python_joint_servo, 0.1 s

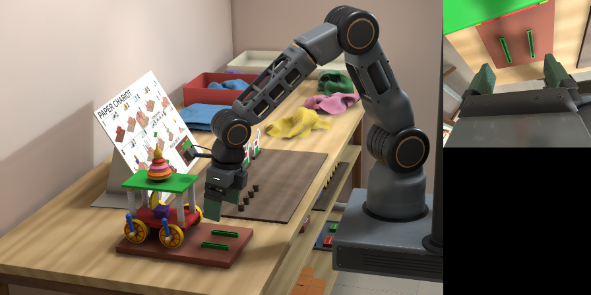R joints -37 17 111 -7 44 48, 419 251 113, 16 1 -99, -11 -99 -3, 91. Torso joints 408. Base. Camera -94 1675 815, 31 -88 -35, -95 -32 -5
arm.servo_j([-0.648, 0.299, 1.946, -0.127, 0.768, 0.845])
arm.gripper.move(0.091)
torso.move(0.408)
base.move(0.000, 0.000, 0.000)

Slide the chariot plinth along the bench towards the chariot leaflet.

arm.servo_j([-0.652, 0.341, 1.968, -0.136, 0.716, 0.813])
base.move(0.000, 0.000, -0.001)
